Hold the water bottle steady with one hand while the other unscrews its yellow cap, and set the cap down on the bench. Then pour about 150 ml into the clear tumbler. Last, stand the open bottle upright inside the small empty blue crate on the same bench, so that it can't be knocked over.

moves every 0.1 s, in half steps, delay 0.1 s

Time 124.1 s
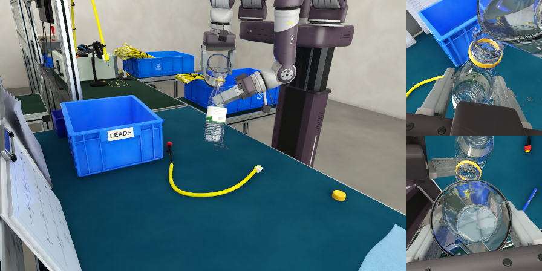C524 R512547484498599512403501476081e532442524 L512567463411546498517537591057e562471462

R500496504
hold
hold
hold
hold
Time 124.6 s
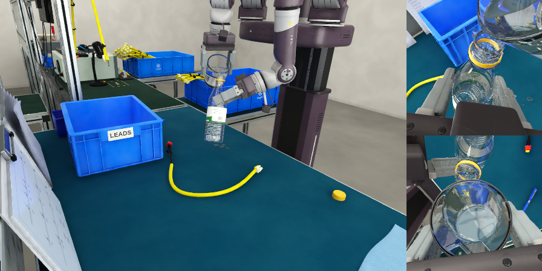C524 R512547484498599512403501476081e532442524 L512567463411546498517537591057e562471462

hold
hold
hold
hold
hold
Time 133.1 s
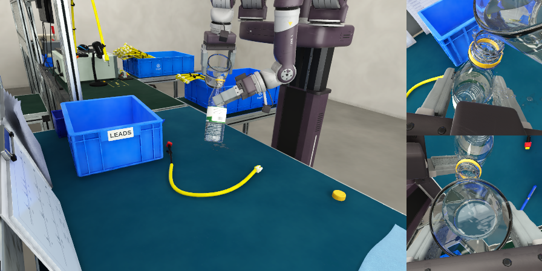C524 R513546485497599514403501476081e532443524 L512567463411546498517537591057e562471462

R506498512488500496500
R508498516484502496500
R512502518480502495500
R515508520478500493500
R515510520476500493500
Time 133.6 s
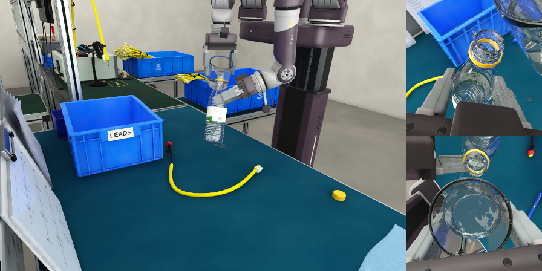C524 R515548488501600499403501477081e532437528 L512567463411546498517537591057e562471462

R515514520476502495500
R514516518476502495500
R514516518478500495500
R511516520482500494500
R511522522482502494500
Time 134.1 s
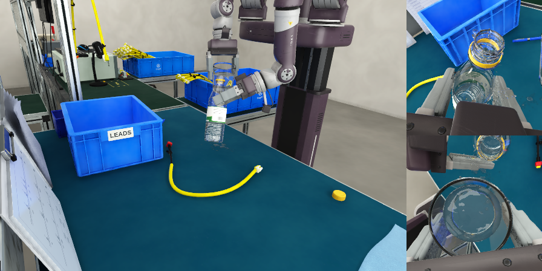C524 R519553492505597478403500477081e529435531 L512567463411546498517537591057e562471462

R513530522478502495500
R515540526476500495500
R517548528476500495500
R517554528478500497500
R515560526482500496500
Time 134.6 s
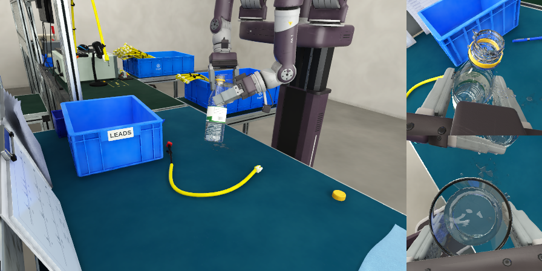C524 R522566498509591459402500478081e529447541 L512567463411546498517537591057e562471462

R513562524488502496500
R511564522
R508560518
R508552514
R506544510e490546486 Le500500498
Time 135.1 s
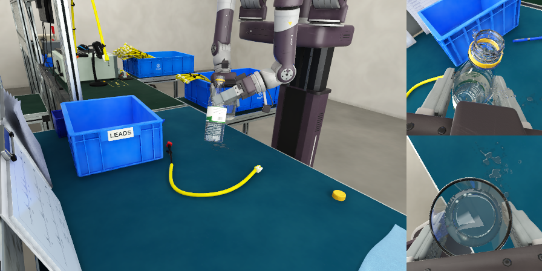C524 R525584504510588453402501479081e529466546 L512567463411546498517537591057e562471462

R504538506
R502530502
R502520502
R502512502
R502504504
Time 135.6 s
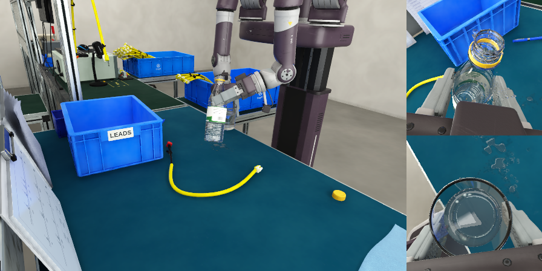C524 R526594505511588453402501479081e527476544 L512567463411546498517537591057e562471462

hold
hold
hold
hold
R500498502
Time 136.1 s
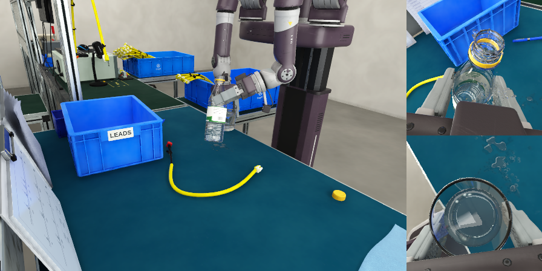C524 R526595505511588453402501479081e527477544 L512567463411546498517537591057e562471462

R500502502
R502504502
R502502502
R500502502
R500502502
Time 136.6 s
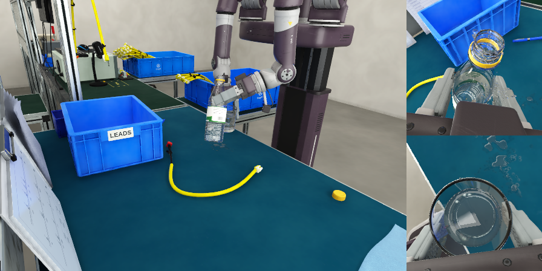C524 R526596504511588453402501479081e527478544 L512567463411546498517537591057e562471462

R500502504
R500500502
R502500502
R502500502
R500496504
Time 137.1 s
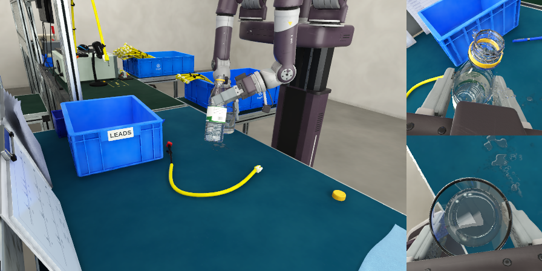C524 R525597504510588453402500479081e527479544 L512567463411546498517537591057e562471462

hold
hold
R502496502
hold
hold
